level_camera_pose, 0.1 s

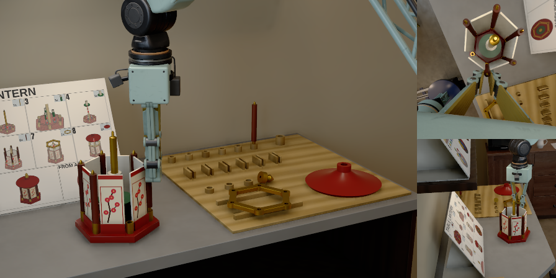R -122 537 1412, 0 100 0, 0 0 100, 14. Camera 675, 0 31 95, 100 0 0
R470634603500600500500500600014

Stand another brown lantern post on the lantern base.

R470636603500600500500500600000
